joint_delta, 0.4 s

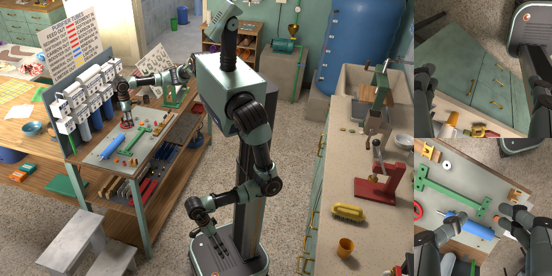R joints 3 54 98 57 -101 -71, 412 -478 239, -6 3 -100, 20 98 1, 43, tips 0 -31 146, 12 30 146, -12 29 147. L joints -20 9 109 -1 -111 90, 222 314 76, -36 16 -92, -5 -99 -16, 126, tips 0 75 145, 12 -74 147, -12 -74 147. Torso joints 934. Base. Camera 564 1060 1293, -29 -73 -62, -93 37 -1

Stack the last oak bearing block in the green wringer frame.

R502499494500502495501t500500500i500499500m500499500 L502495499493498497500 B492531526
